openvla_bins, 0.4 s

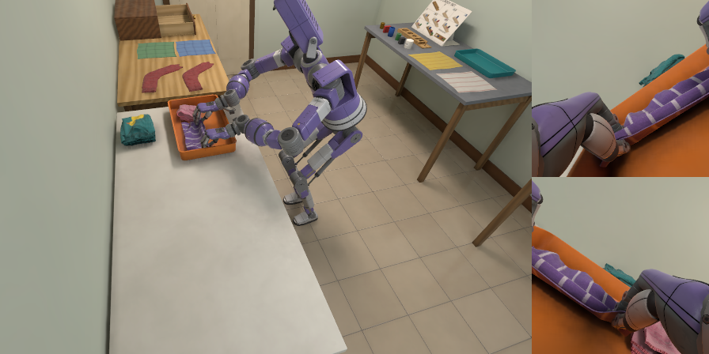R -359 -287 1667, -54 70 46, -78 -21 -60, 0, tips 15 40 126, 22 51 126, 5 50 126, -13 47 122. L -294 -147 1535, -55 69 47, 78 21 60, 0, tips 16 -36 124, 22 -50 125, 6 -49 125, -13 -47 122. Base. Camera 1034, 5 -70 -71

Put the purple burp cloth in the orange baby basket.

130 129 129 128 128 128 0 128 128 128 128 128 128 128 128 128 128 128 128 131 128 129 128 128 128 0 128 128 128 128 128 128 128 128 128 128 128 128 128 128 128
